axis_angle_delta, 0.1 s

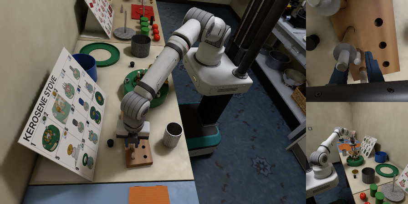R 589 475 58, 0 0 -100, -98 22 0, 26. Base. Camera 683 846 722, -25 -63 -73, -96 23 13

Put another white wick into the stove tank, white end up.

position: 0.0 0.0 -0.4; rotation: 0.69 -0.72 -0.05 0.1
